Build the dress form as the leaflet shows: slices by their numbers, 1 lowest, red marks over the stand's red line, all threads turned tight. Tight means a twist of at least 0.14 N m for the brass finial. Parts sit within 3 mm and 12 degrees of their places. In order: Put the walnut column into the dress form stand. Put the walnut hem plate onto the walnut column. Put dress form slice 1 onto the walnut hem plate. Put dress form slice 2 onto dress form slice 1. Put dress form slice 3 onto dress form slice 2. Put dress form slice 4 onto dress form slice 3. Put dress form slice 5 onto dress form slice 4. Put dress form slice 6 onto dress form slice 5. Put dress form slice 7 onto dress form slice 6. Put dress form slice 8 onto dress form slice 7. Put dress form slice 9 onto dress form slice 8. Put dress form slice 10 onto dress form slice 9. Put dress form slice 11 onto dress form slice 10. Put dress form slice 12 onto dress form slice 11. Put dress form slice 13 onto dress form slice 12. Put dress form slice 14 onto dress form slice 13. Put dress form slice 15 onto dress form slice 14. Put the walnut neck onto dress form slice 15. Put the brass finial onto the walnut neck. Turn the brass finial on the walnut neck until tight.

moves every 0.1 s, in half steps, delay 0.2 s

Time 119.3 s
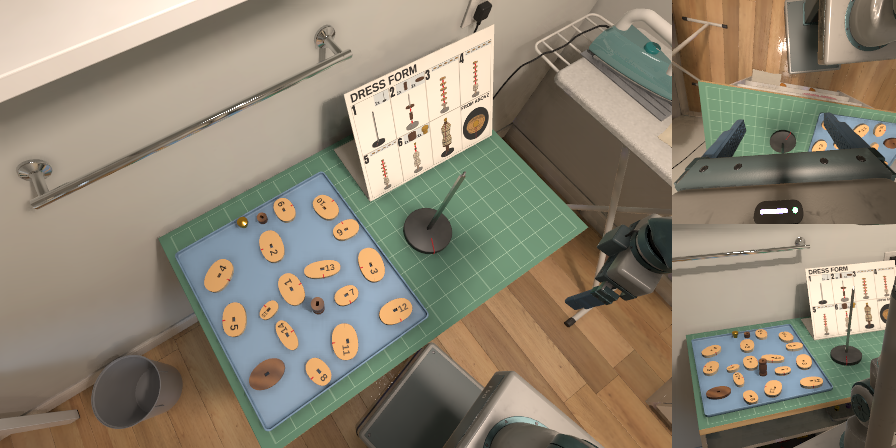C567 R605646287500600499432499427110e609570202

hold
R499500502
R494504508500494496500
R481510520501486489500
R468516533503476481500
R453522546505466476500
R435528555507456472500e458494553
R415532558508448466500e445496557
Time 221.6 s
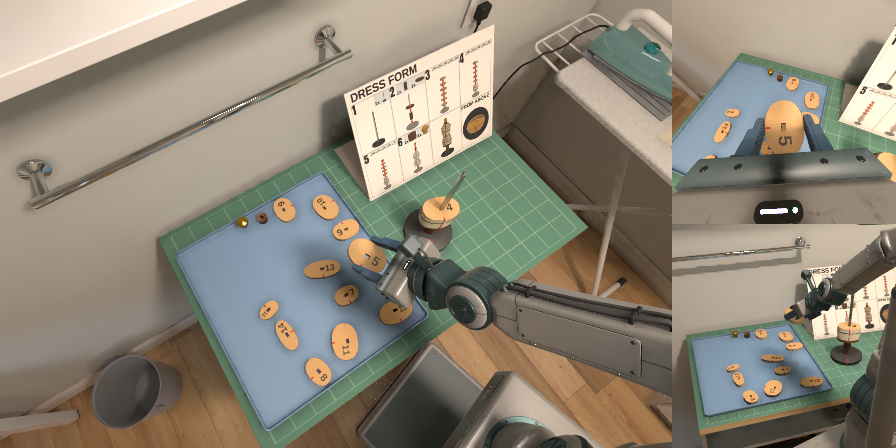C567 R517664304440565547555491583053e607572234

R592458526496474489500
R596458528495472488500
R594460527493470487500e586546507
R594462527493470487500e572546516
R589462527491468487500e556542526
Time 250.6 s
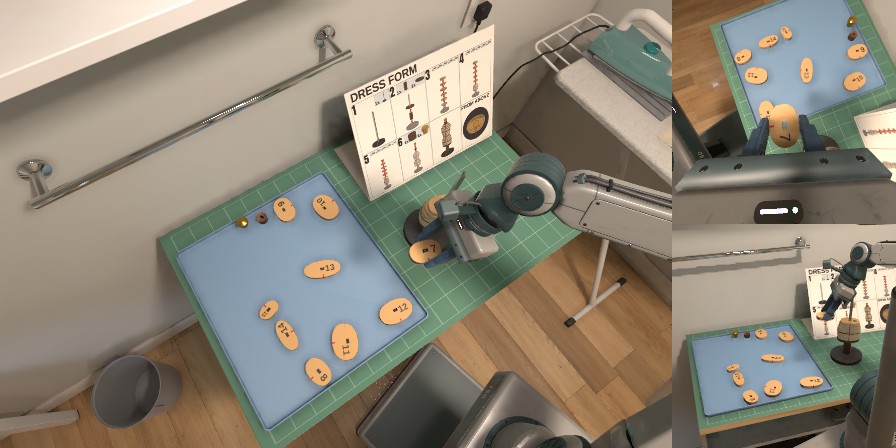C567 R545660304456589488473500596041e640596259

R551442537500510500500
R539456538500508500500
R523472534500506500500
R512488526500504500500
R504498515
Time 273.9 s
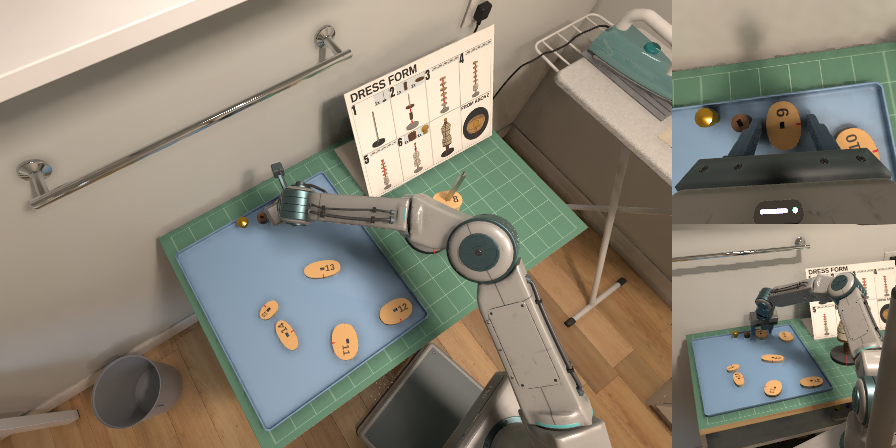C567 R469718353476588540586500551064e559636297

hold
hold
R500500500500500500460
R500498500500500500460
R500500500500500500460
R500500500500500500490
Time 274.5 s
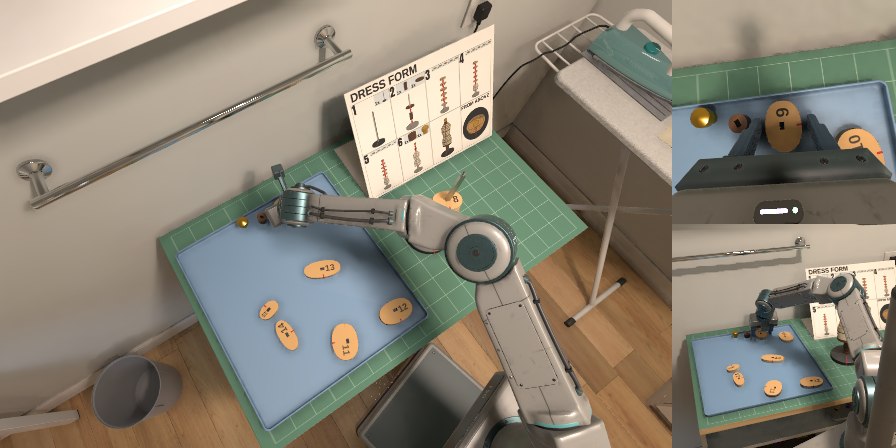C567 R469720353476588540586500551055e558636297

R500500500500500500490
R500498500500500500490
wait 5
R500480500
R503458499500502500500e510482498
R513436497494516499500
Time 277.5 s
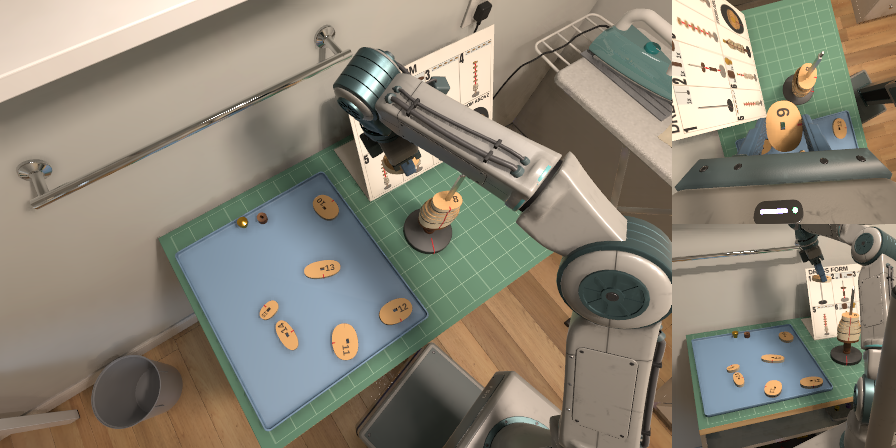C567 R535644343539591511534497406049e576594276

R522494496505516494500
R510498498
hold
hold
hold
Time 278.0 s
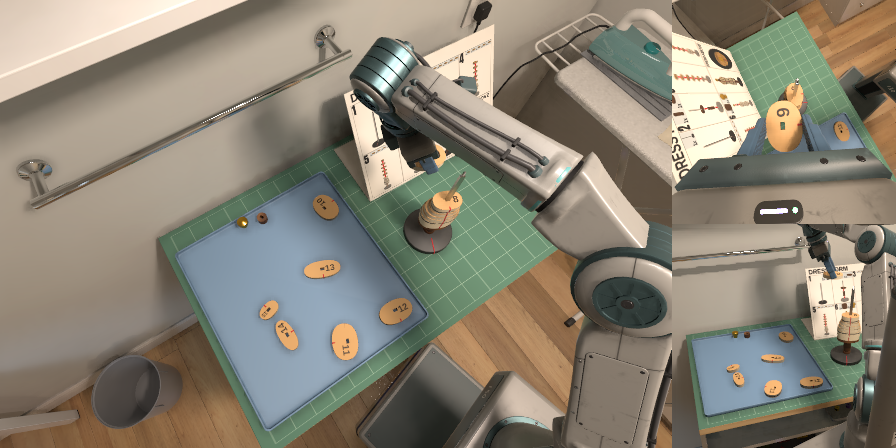C567 R544640341546588507515500401049e578592274

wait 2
R508500497
R518500496
R530500493
R540502491
R547502490
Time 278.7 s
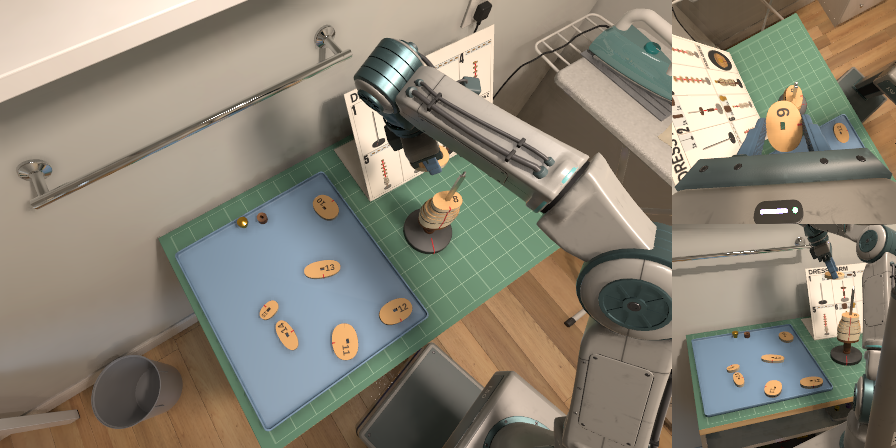C567 R546640341546588508516500401049e579591273

R551502487500502500500
R548504488
R545508491
R533512492
R523512494
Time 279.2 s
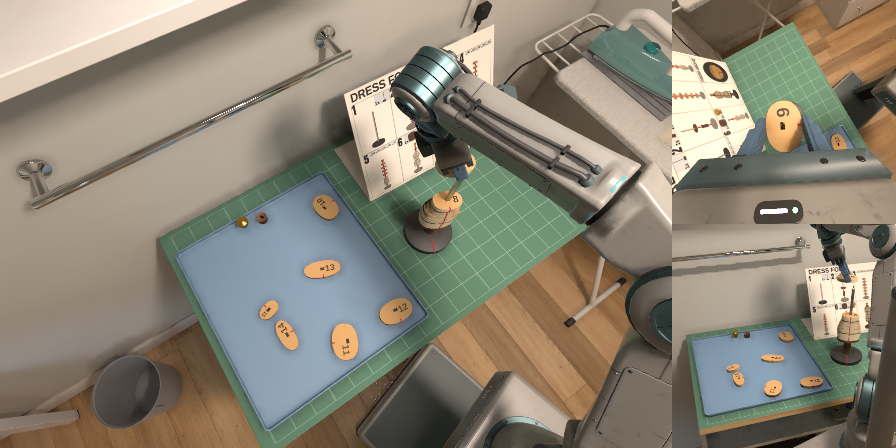C567 R558641338546588507515500401049e587585267

R511514496
R503516499
R499518502
R500518500
R500512500
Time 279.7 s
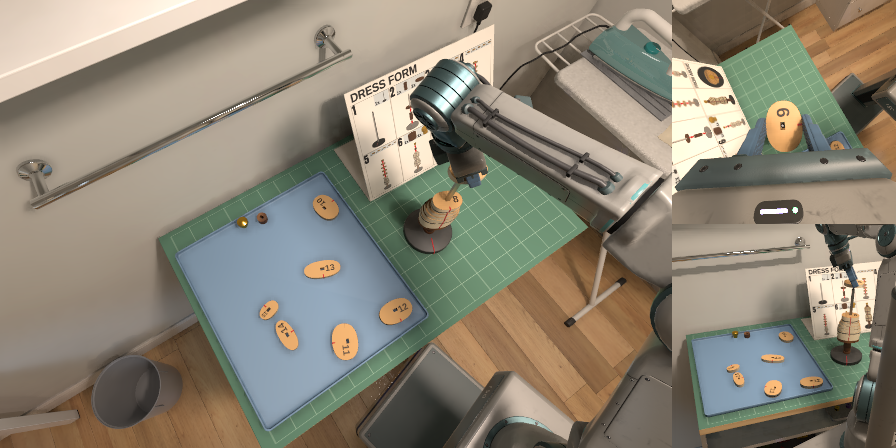C567 R564644337546588507515500401049e590583264

hold
hold
R500508500e507504508
R500516500
R502526501
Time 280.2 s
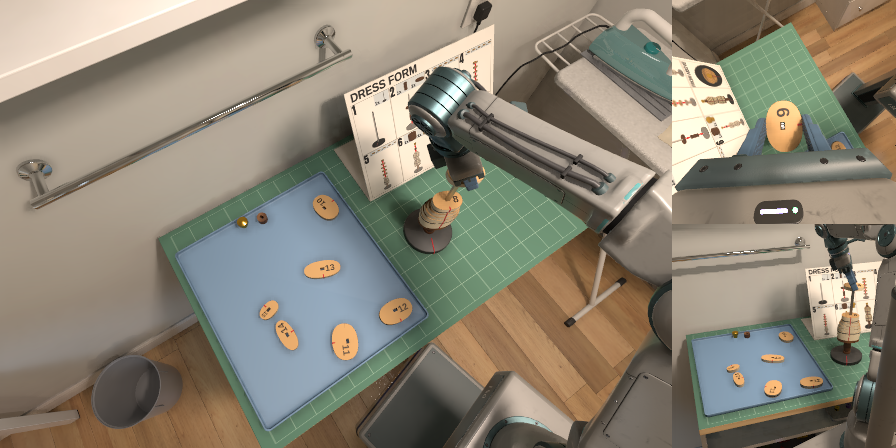C567 R564647337546588507515500401049e590584265

R500536500
R500550500
R500564500
R500574500
R500576500
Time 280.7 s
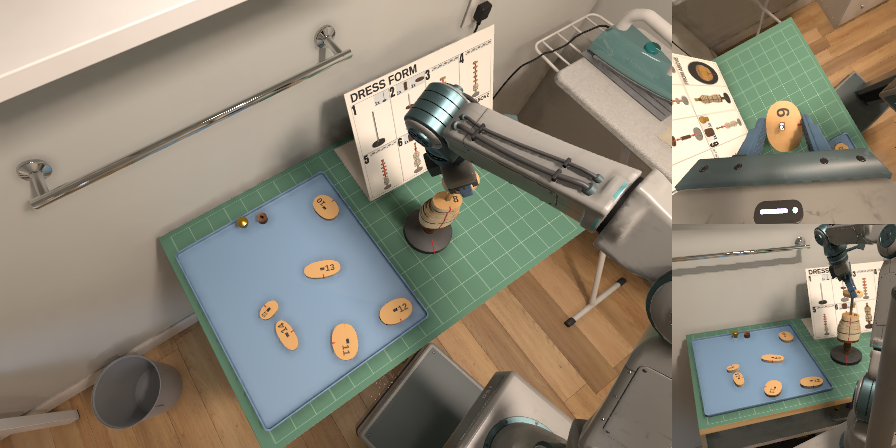C567 R564655337547588507515500401049e591585267

R500560500499500502500
R500540500
R500524500
R500516500
hold
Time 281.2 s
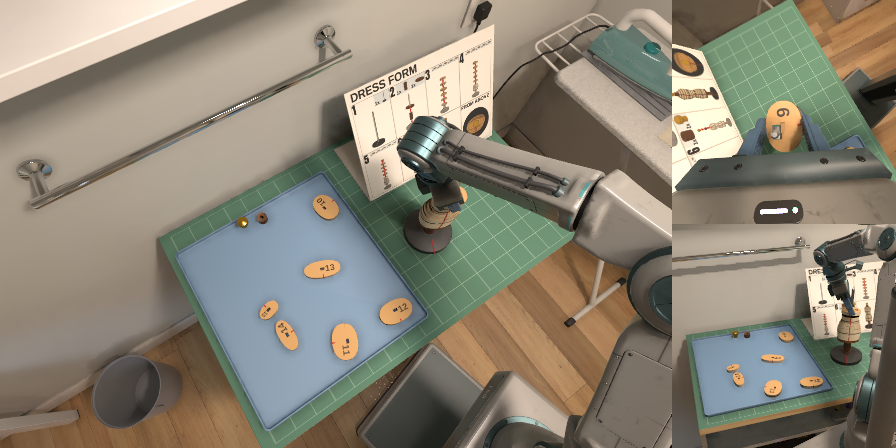C567 R564672337546588507515500401049e591589272

R501504498
Re506504505
hold
hold
R500504500498500499517
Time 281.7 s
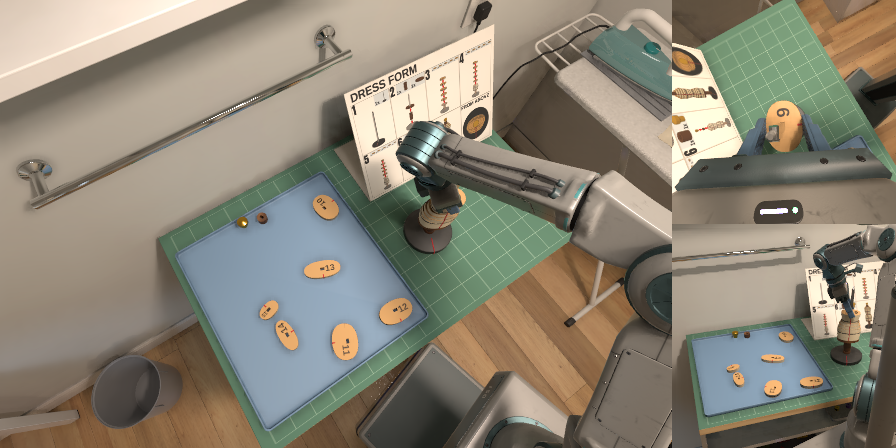C567 R564674337546588507515500401049e591589273

hold
hold
hold
hold
R500498500
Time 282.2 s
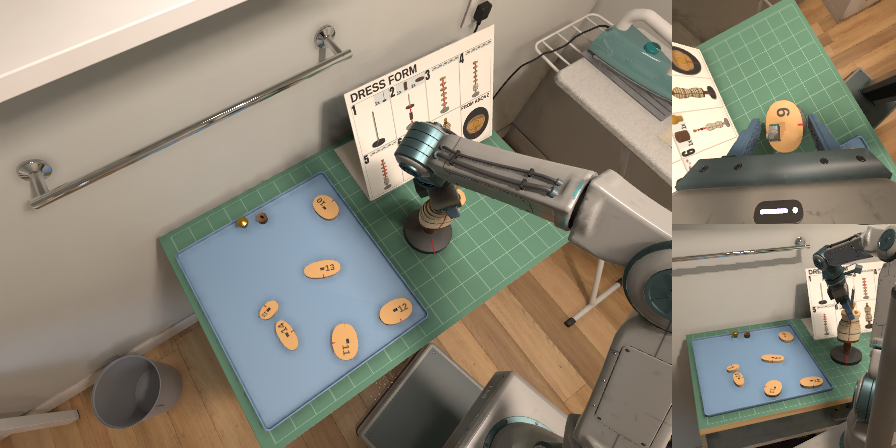C567 R564674337547588507515500401066e591590273

hold
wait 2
R486486497500500500503
R469470496499500502500
R453462495497490505500
R445464497492476507500
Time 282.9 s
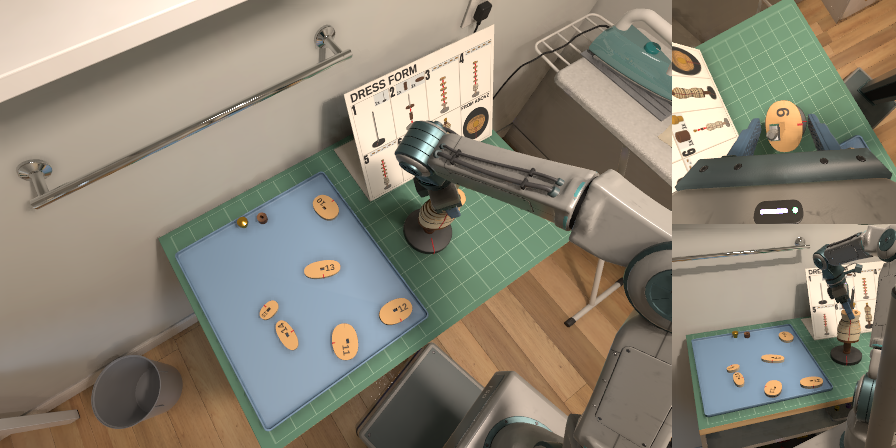C567 R563673337547588506515500401066e591590273

R441480502488462510500
R437500509487450513500
R436514513487444516500
R437522515489444517500e509524527
R438530516491442513500
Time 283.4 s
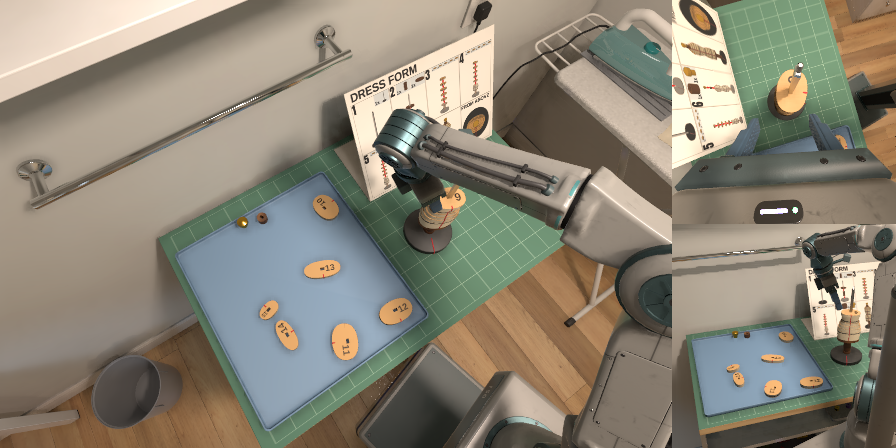C567 R548667337538592510540494409069e588590273

R439534519494442513500
R437534518496442513500
R439536519498442513500
R443540521503442513500
R442542518504440511500e507536530
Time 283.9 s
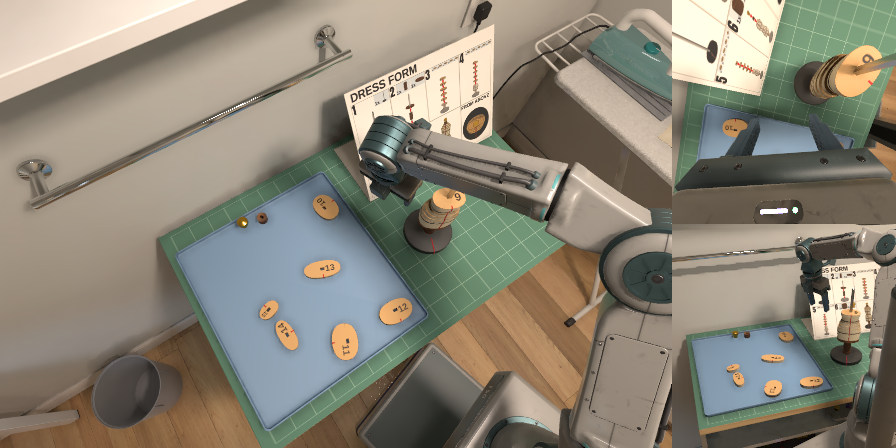C567 R531675341518597517582495443069e589597281

R444544519506440510500e506540532
R443546521509442509500e505542531
R445548520512442508500
R446548518513442506500
R449550517515442505500
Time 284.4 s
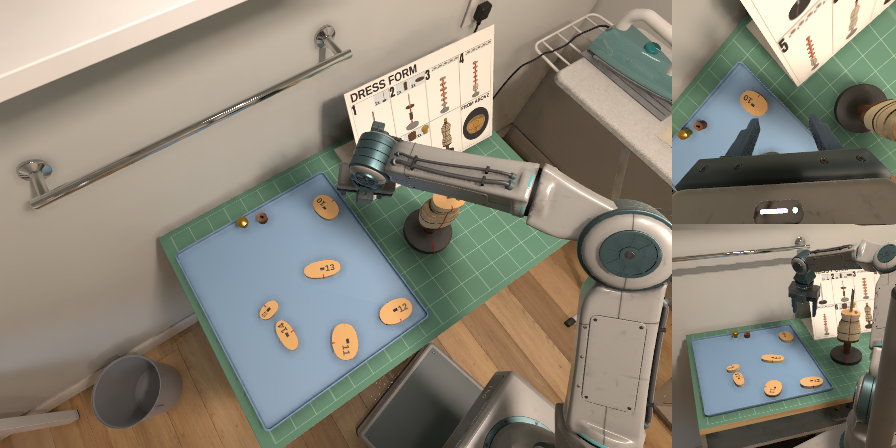C567 R516686347498597524600504495069e590607289

R451550518517444506500
R459548515520450505500
R465546512518454504500e507540521
R473542509516460504500e508538520
R482536509514468503500e506528514
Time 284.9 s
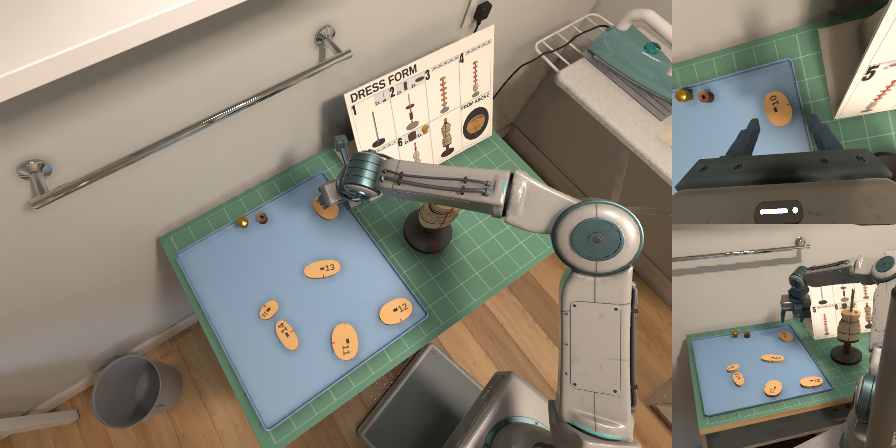C567 R502700352479593531589505546069e589618296

R489526504511478501500e505518507
R496516500506488501500
R499508502504494502500
R502502501502498501500
R500500500
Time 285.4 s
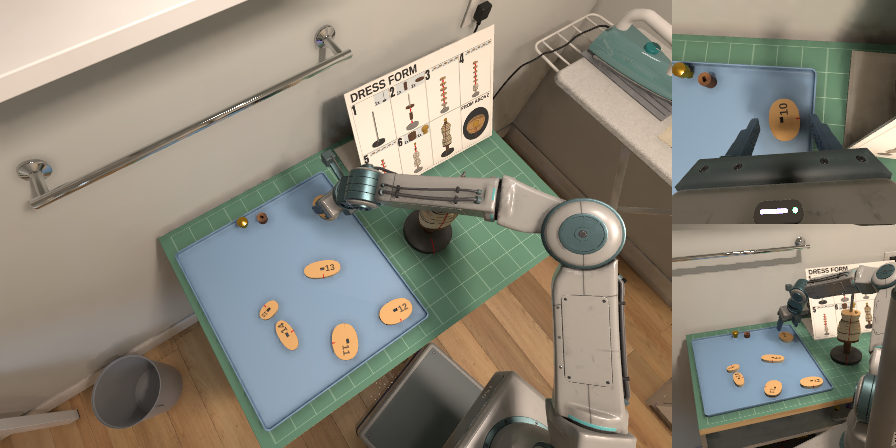C567 R497708353469589534573500568069e591625299

hold
hold
hold
R497510501
R496520504
R493528505500502500500
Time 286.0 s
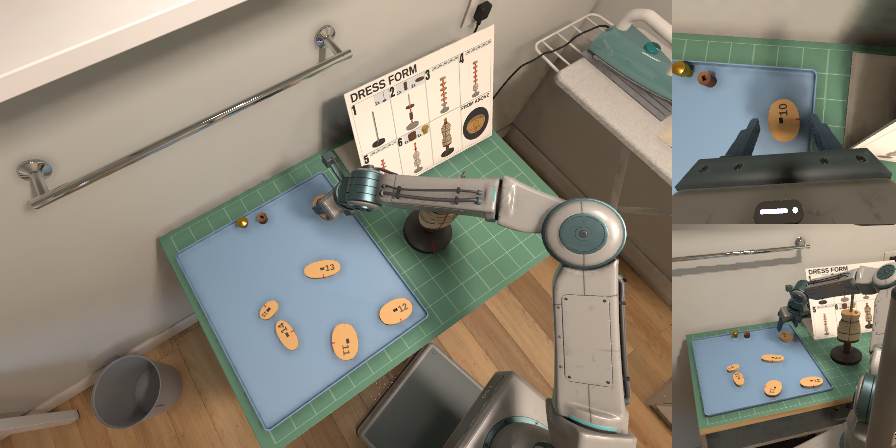C567 R497708353468588534573500569069e591625299

R493532505
R496534504
R496534503
R498526499
R500516500
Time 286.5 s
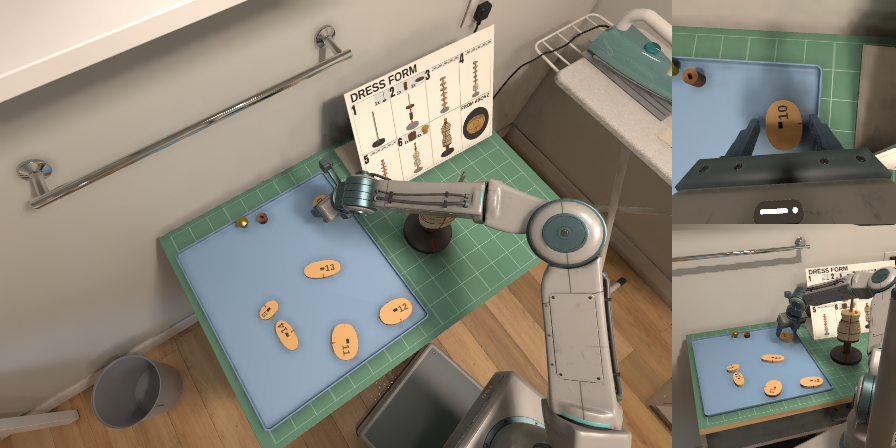C567 R496717355468588534573500568069e588629301

R502508501
hold
hold
hold
R500500500500500500460
R500500500500500500460
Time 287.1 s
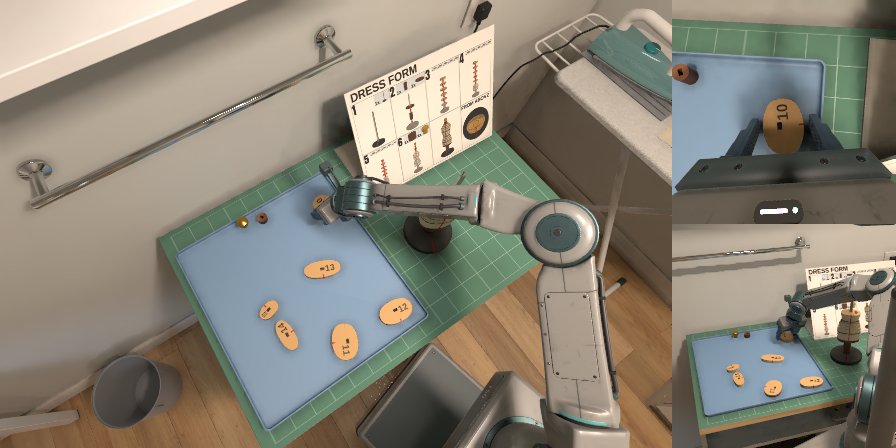C567 R496720355468588534573500568069e587631301

R500500500500500500460
R500500500500500500490
R500500500500500500490
R500500500500500500490
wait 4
R500480500e507496499
R501458498498502499500
R508442497492516498500
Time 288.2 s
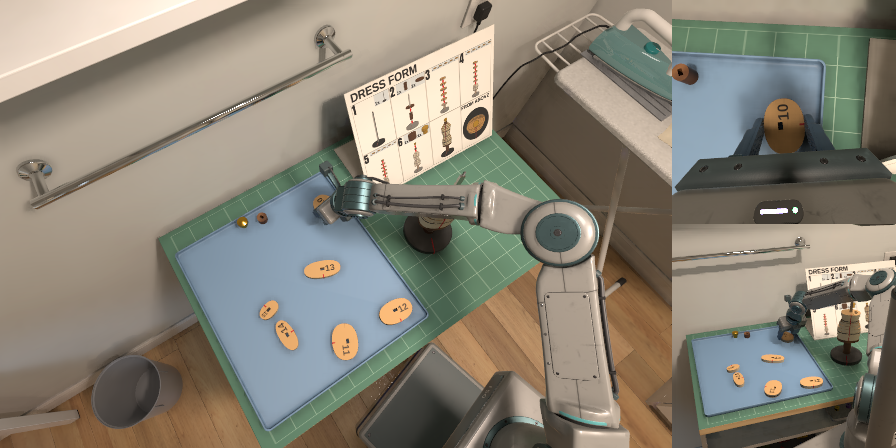C567 R496720355468588534573500568055e587631301

R511434496487530500500
R519428494481542497500
R527424491479550496500e492456480
R532422489480554495500e493456479
R537424489482556496500e492456476
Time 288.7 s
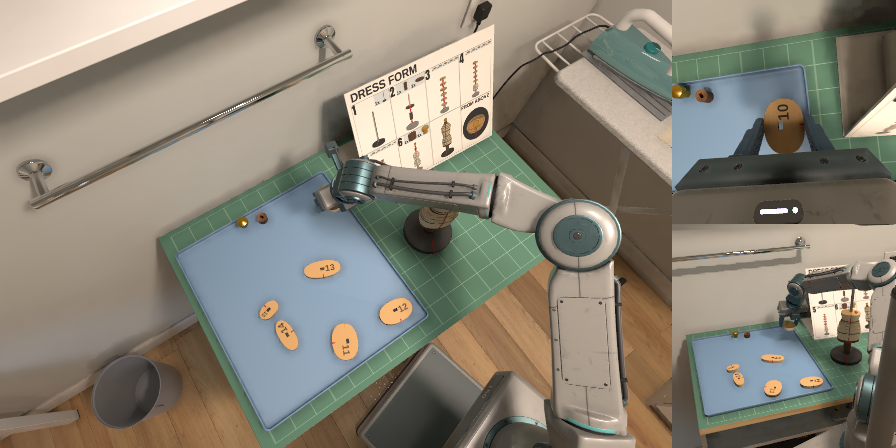C567 R499703354477592532588505548055e587623298

R538426487485556495500
R539426488487556494500
R541428489488556492500
R542428487491558491500
R543430486494558490500
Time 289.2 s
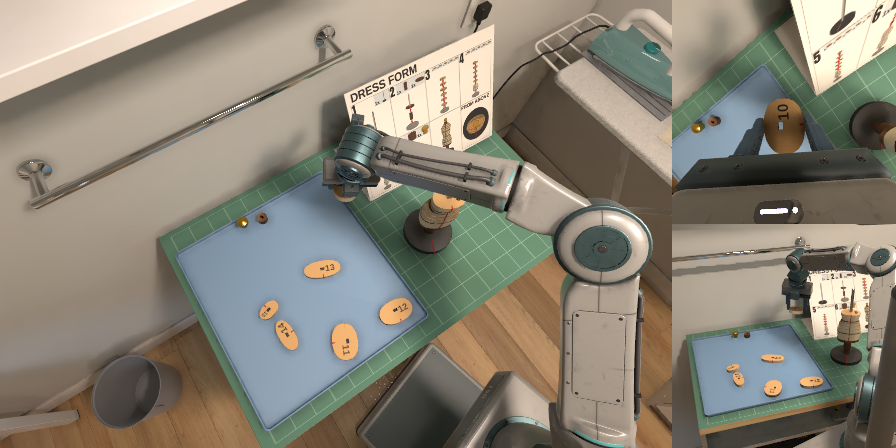C567 R509682351496597526600505497055e585611291

R545430487496556491500e487472476
R546432487498556490500e488476479
R548432488499558488500
R546434487502558487500
R547436486504556487500
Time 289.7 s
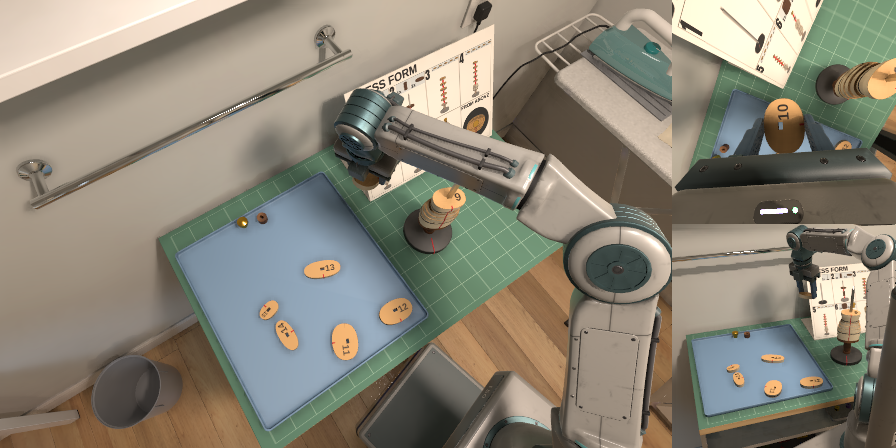C567 R521663347516597519584497446055e582601284

R550438485507556486500
R552440486510554485500
R549448487510550485500
R546458489511546487500
R540468491510538489500
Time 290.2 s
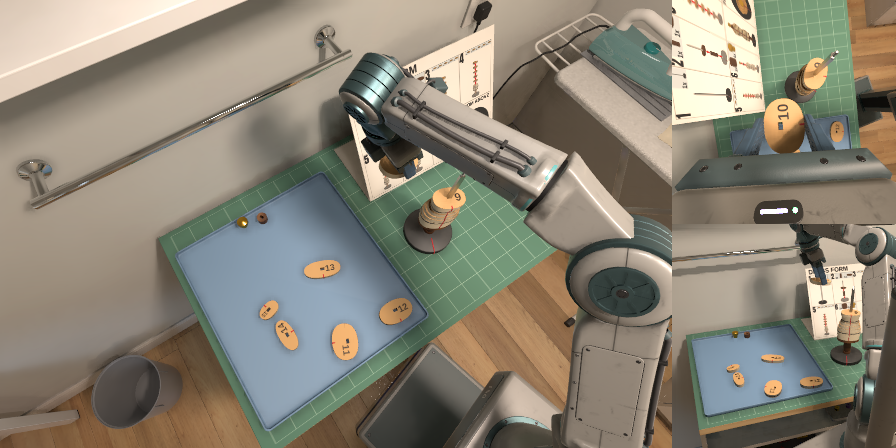C567 R534646343535593512545494411055e578595277

R536478491509530491500e505492494
R528488494506522492500
R520494496504514496500
R508498497502506496500
R503500499501502498500
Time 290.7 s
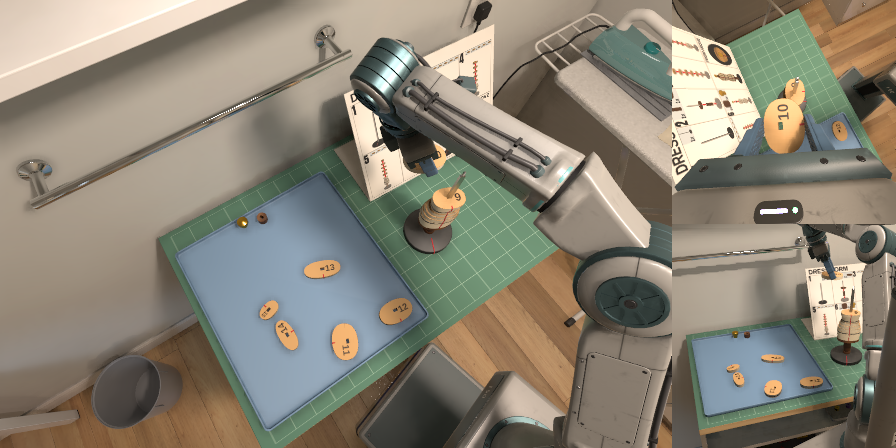C567 R544640341546589507517499401055e578592274

R500500500
R500500500
hold
R507500499
R517500497
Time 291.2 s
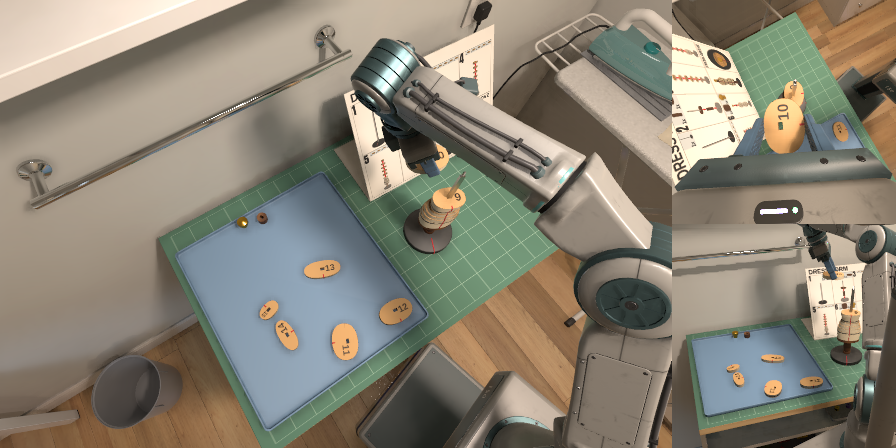C567 R544640341546588507515500401055e578592274

R530500493
R540502491
R548502488
R551502487
R548504488500502500500
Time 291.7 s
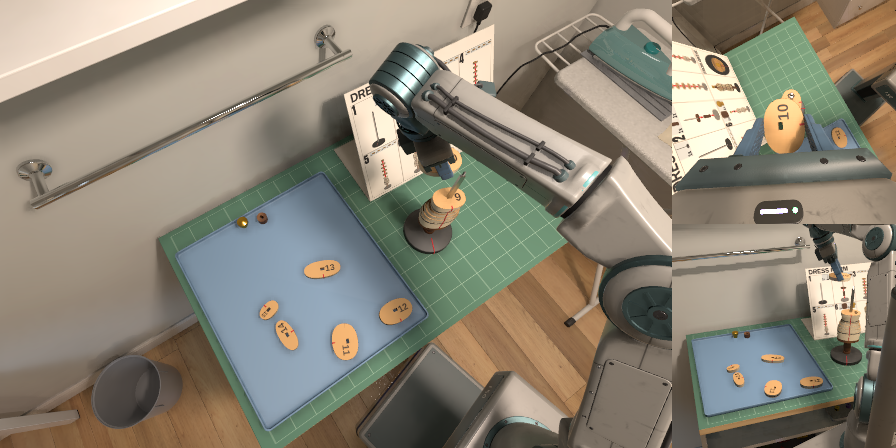C567 R552640339546588507515500401055e582589271

R543506490
R533510492
R523512494
R513514497
R504516502
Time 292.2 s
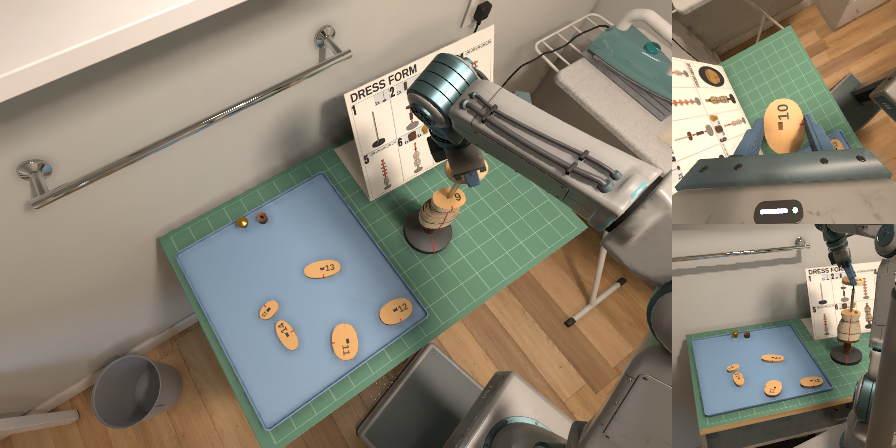C567 R563642336546588507514500401055e590584264

R500518500
R498518499
R500512500
hold
R500500500
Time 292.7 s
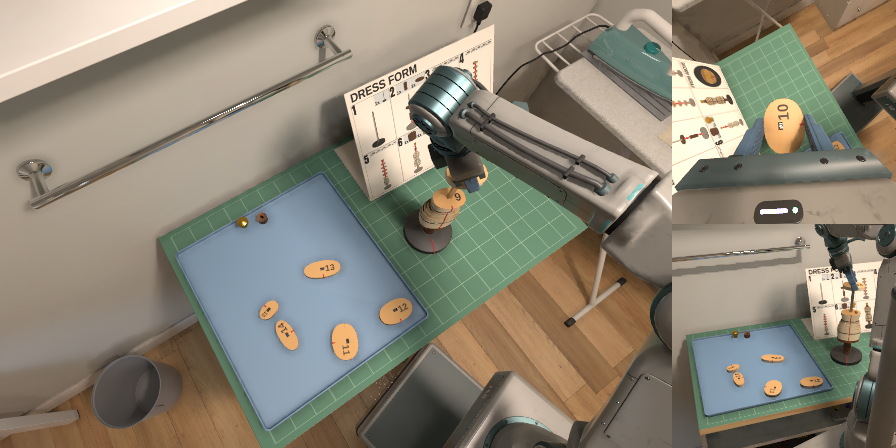C567 R564647336547588507514500401055e590583264

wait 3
R500508500e506502505
R500516500e508504506
R500526500
R500534500
R500550500
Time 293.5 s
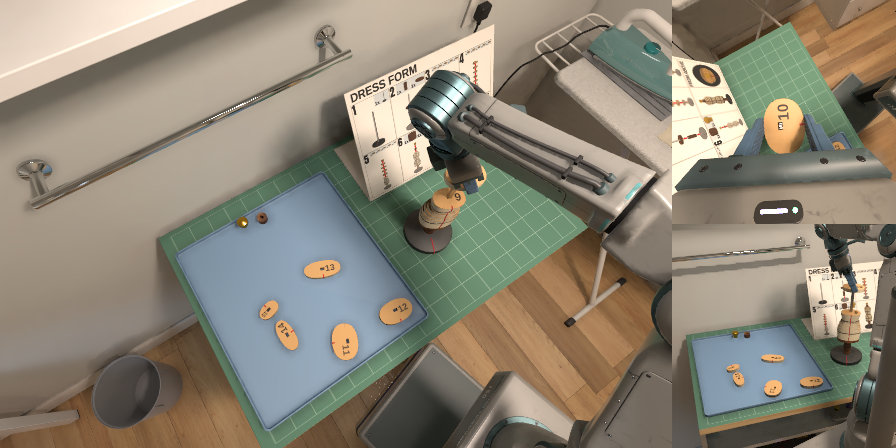C567 R564649336547588507514500401055e591584265

R500562500
R500566500
R500562500
R500548500
R500532500
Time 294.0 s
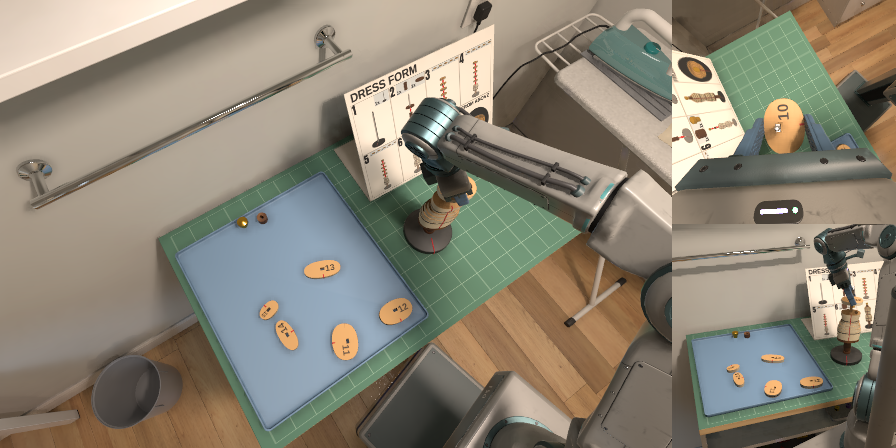C567 R564662336547588507514500401055e591586269

R500520500
R500512500
R500506500e506504505
hold
hold
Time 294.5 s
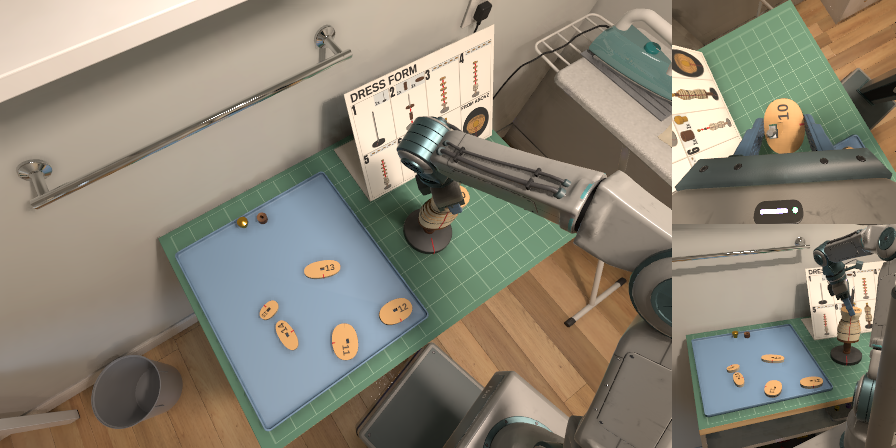C567 R564671336547588507515500401055e591588271

hold
R500502500500500500517
hold
hold
hold
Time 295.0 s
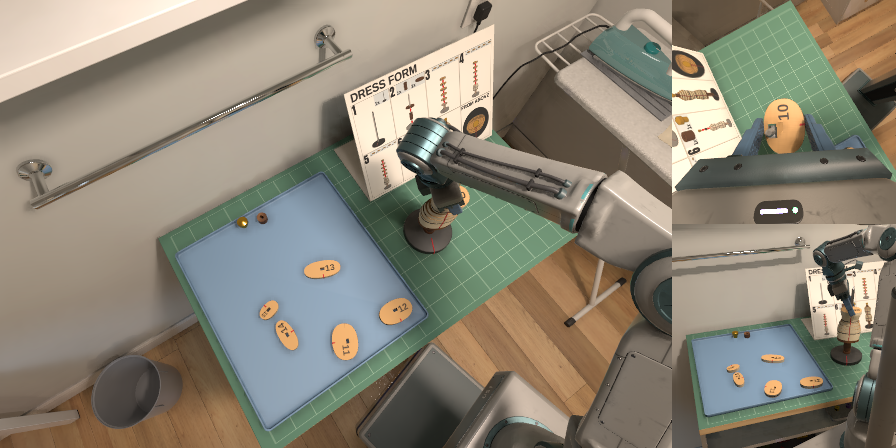C567 R564671336547588507514500401071e592589272

hold
R498500499
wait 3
R486486497
R470470494499502502500
R452462485500512504500
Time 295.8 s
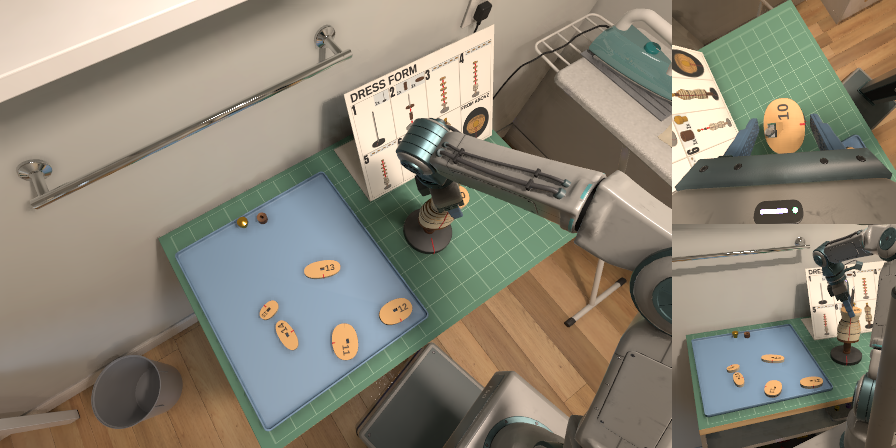C567 R563671336547588507514500401072e592589272

R440464472503524508500
R432486453504538511500
R430510434504548513500
R433528424503552513500e484496492
R437538420501552512500e487498496
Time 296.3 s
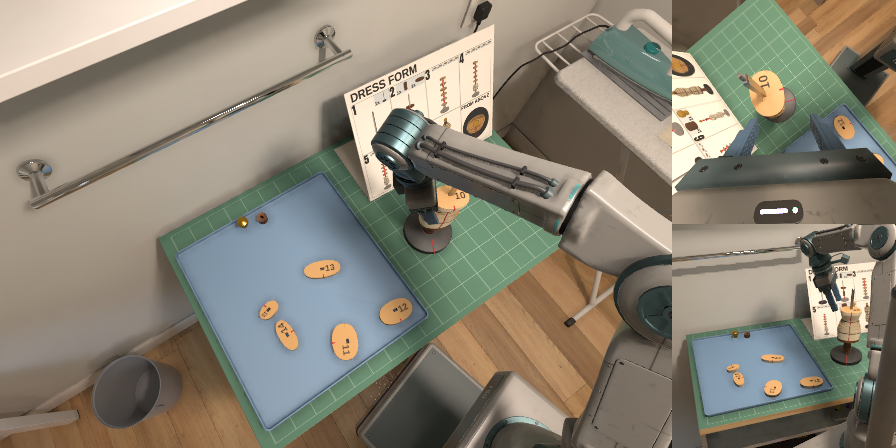C567 R548664328541591500493503400072e586588270

R438546418500552509500e485498495
R439550416500552509500e480498495
R441552417499552506500e479502496
R443554418496552504500e479504501
R444558419494552504500e478506504
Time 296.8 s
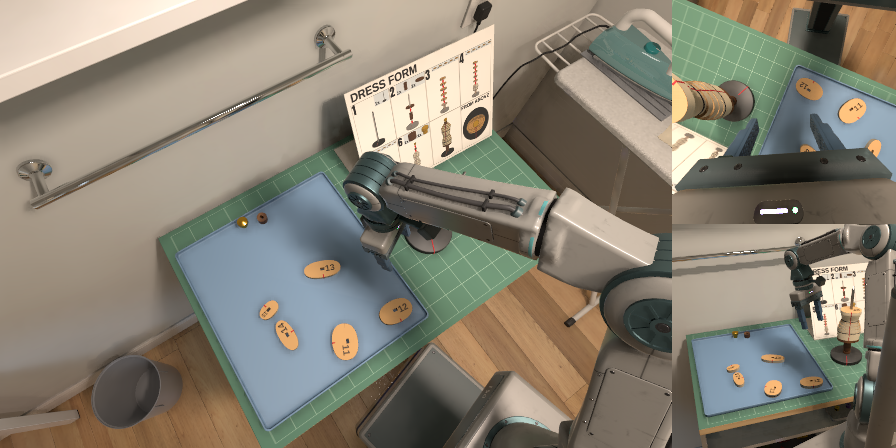C567 R532676306529594485447503415072e581587268

R444560419494552504500e477508506
R447562418493552501500e473514509
R450564421492552498500e471518513
R454564430490548497500
R461560440490544497500
